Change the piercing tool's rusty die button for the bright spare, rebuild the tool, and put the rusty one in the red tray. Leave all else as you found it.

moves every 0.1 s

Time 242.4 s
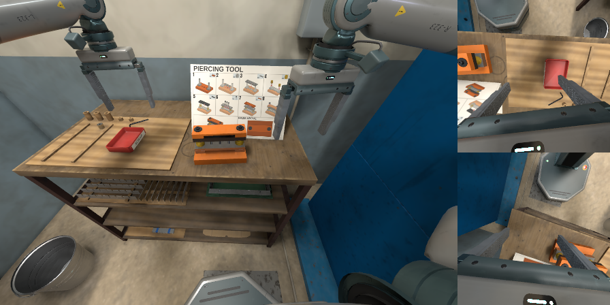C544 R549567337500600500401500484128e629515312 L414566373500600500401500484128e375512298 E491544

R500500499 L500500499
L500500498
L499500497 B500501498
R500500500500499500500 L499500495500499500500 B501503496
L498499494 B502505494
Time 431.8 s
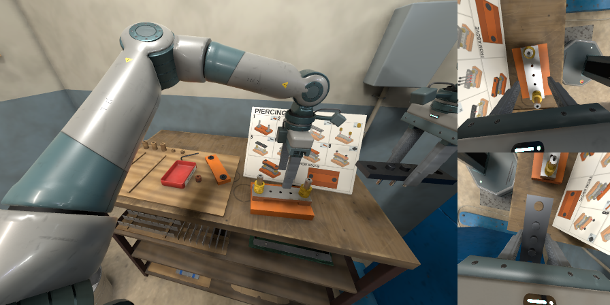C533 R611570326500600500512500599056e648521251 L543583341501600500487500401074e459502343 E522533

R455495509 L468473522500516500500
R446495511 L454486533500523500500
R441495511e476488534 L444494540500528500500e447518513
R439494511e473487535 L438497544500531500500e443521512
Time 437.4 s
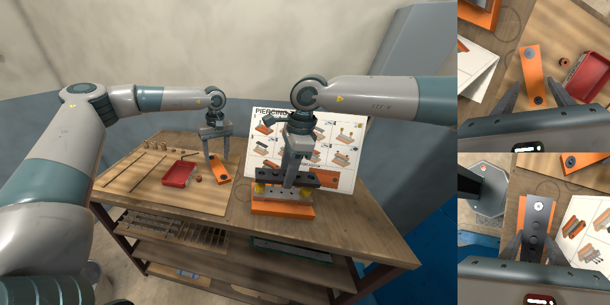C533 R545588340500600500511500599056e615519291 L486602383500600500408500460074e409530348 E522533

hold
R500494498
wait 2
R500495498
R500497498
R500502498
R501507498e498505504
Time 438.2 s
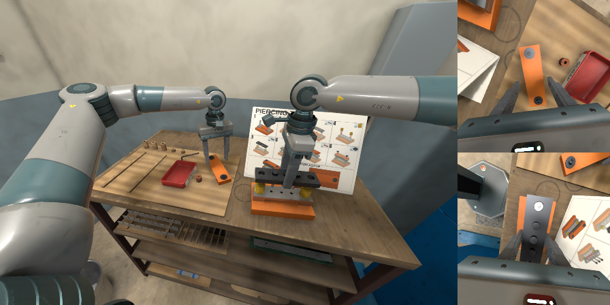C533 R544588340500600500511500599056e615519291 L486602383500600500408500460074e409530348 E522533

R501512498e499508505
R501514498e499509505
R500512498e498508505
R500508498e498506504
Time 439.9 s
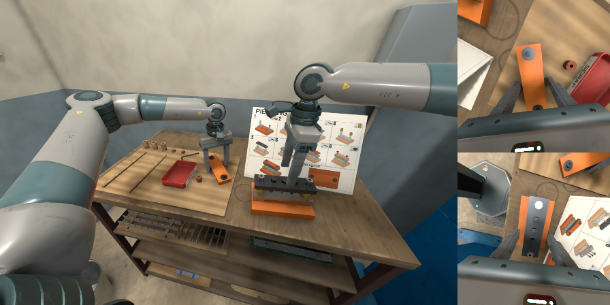C533 R546580340500600500509500600074e615516289 L486612383500600500409500458074e409535350 E522533

R544475489500478500500
R559485486500471500500 L501500499500500500460
R569491484500466500500e545515468 L501499499500500500460
R574494483500464500500e546517464 L501499499500500500460
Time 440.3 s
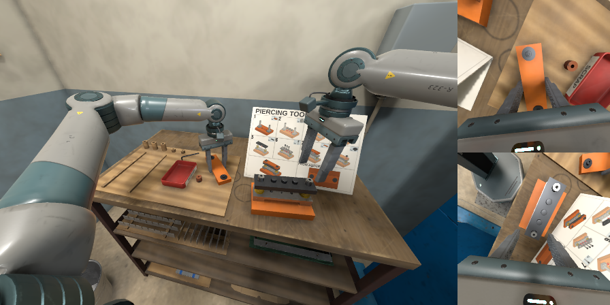C533 R563575336500600500479500598074e625517281 L486612383500600500409500458056e408536350 E522533

R576495482500463500500e544518463 L500499498500500500490
R577496482499462499500e541519462 L500499498500500500490
R577496481499462499500e538519462 L500499498500500500490
R577496481500462499500e535519461
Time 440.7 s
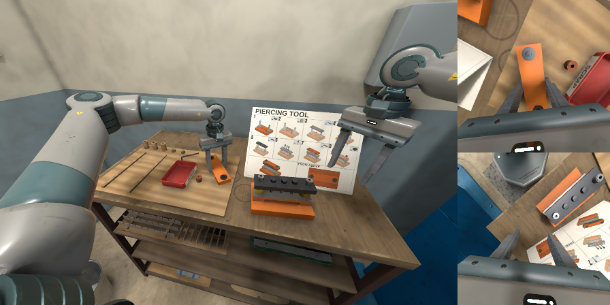C533 R583574332499600500447500585074e639522269 L486612383500600500409500458056e408536350 E522533

R577495482500462499500e531516461
R574496482500464500500e526507460
R565496484500468499500e520503466
R552496487500475499500e514501474
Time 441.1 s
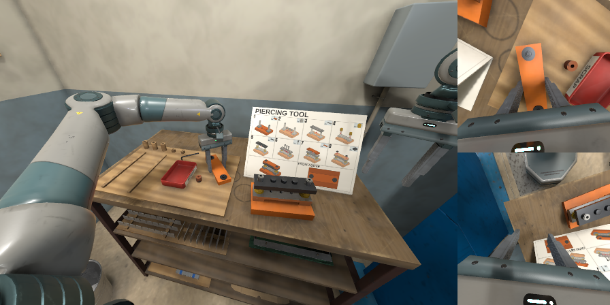C533 R608573327499600500417499556074e648526256 L486612383500600500409500458056e408536350 E522533

R533497491500483499500
hold
hold
hold
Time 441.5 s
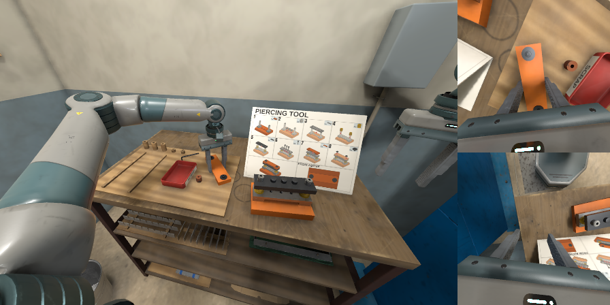C533 R614572326500600500411500546074e651526252 L486613383500600500409500458056e408536350 E522533

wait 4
R501500499
R501501499
hold
hold
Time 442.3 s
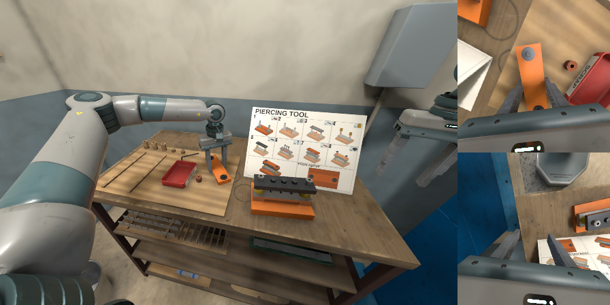C533 R614573326500600500411500546074e651527252 L486613383500600500409500459056e408536350 E522533

hold
R500500499
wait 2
L501493499
L501485499
L501473499
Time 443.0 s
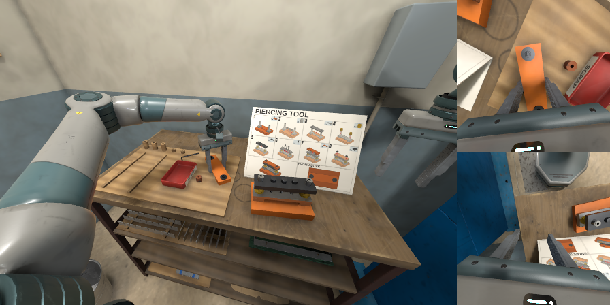C533 R614573326500600500411500546074e651527252 L485612383500600500409500458056e408536350 E522533

L501460499
L501448499e503476495
L501439498
L503433497501499500500
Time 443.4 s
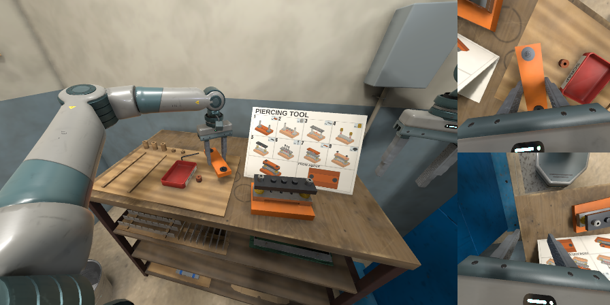C533 R614573326500600500411500546074e651527252 L486600383500600500409500458056e408530348 E522533

L507433494501497500500
L517440486501492500500
L529450478500486500500e523471497
L542465468500480500500e533473500
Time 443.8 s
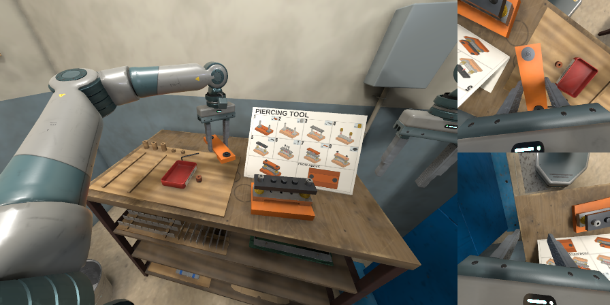C533 R614573326500600500411500546074e651527252 L489582380500600500412500452056e411521347 E522533

L552479462500475500500e539475501
L558489457500472500500e544478502
L561494454500471500500e548479502
L562496453500470500500e552479501
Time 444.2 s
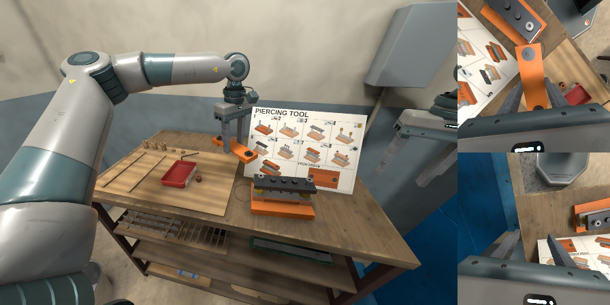C533 R614572326500600500411500546074e651526252 L505577369500600500429500430056e424513347 E522533

L562496452500470500500e555478498
L563496452500469500500e557479496
L562496452500470500500e559480493
L561497454500470500500e559481491
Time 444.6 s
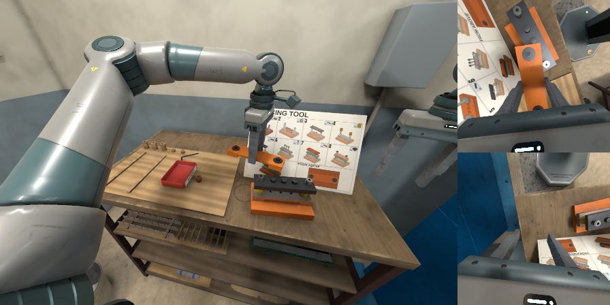C533 R614573326500600500411500546074e650527252 L524577355500600500455500411056e440507346 E522533

L558497456500472500500e557482488
L550499462500476499500e550486488
L541502469500481499500e541491490
L527509479500487499500e529498495
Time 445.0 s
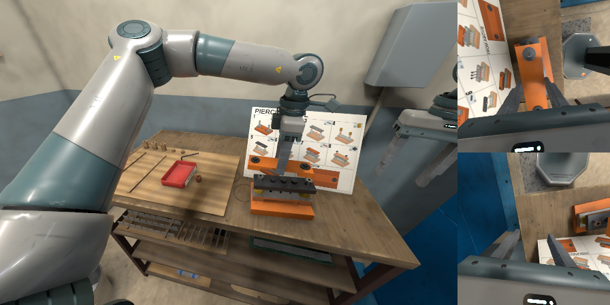C533 R614573326500600500411500546074e650526252 L540578343500600500481500402056e456501343 E522533

L516514487500492500500
L507513494
hold
hold
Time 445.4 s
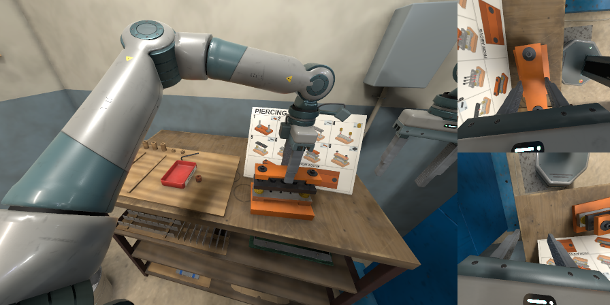C533 R614573326500600500411500546074e650526252 L545582341500600500488500401056e461502342 E522533

L500498498
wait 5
L500497499
hold
hold
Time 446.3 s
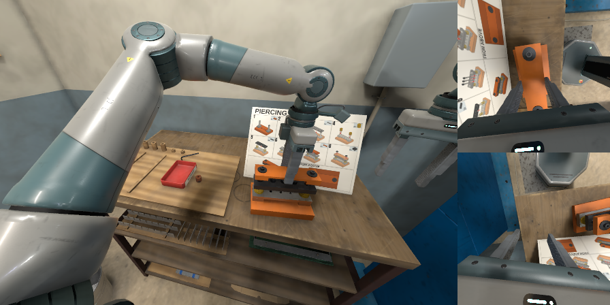C533 R614573326500600500411500546074e650526252 L545583341500600500488500401056e461503343 E522533

L499500499
L499502499
L499503499501500500500
L500501500
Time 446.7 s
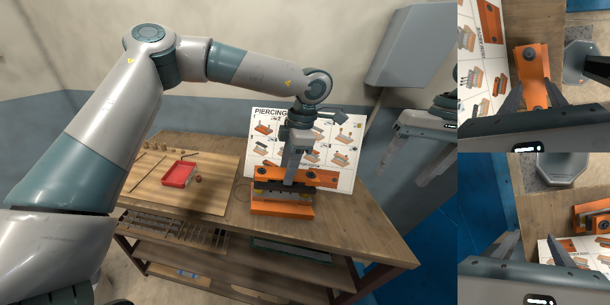C533 R614573326500600500411500546074e650526252 L544584341500600500488500401056e461503343 E522533

L499499499
L499497497
L500497496
L502497496
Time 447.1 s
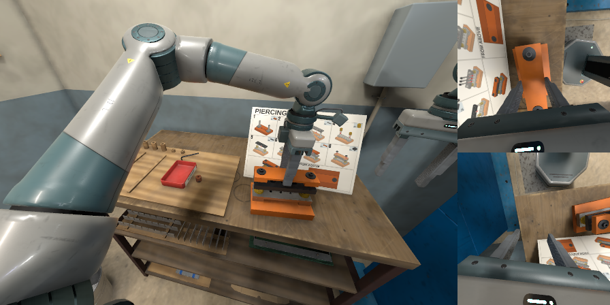C533 R614573326500600500411500546074e650526252 L544585341500600500488500401056e460503343 E522533

L503497499
L501497501
L499497501
L497497499
